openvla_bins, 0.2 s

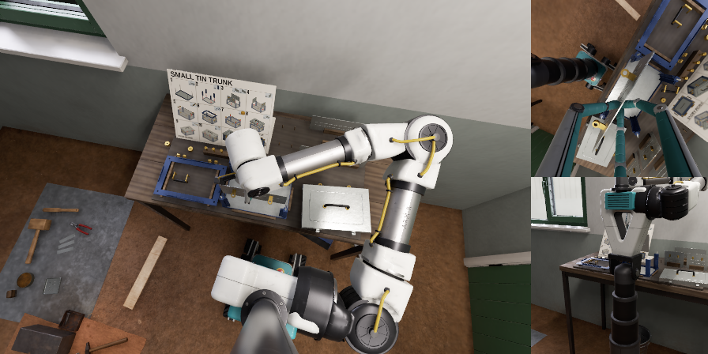R -41 47 838, 1 36 93, 20 -92 35, 0, tips 0 -5 199, 5 4 199, -3 4 199. Base. Camera 1049, 0 -36 -93

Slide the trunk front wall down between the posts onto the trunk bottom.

126 134 140 128 128 128 25 128 128 128 128 128 128 128 128 128 128 128 128
